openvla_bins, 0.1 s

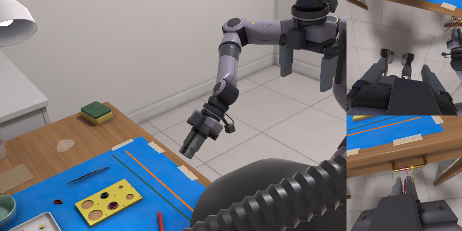R 40 108 1152, -55 84 -2, -57 -36 74, 13. L 282 -82 840, 11 85 51, -57 -37 74, 94. Camera 1385, -11 -85 -51

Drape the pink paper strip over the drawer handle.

135 113 124 128 128 128 36 128 128 128 128 128 128 255
